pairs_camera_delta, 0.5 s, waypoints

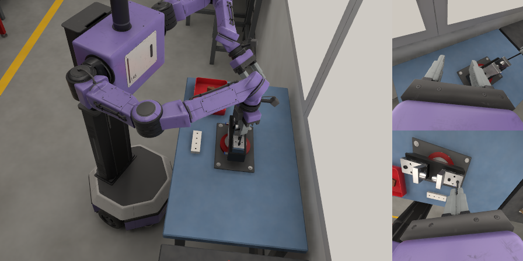R 165 -3 1212, -6 64 77, 37 73 -58, 4. L 241 -196 1360, 57 81 12, -66 55 -52, 60. Base. Camera 1980, 7 -64 -76

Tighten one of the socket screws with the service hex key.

R: position x=+0 y=+0 z=+1 rotation rx=-2.2 ry=+19.3 rz=+22.9 grip=-4 | L: position x=+0 y=+0 z=+0 | base forward=+0 left=+0 turn_left=+0.0
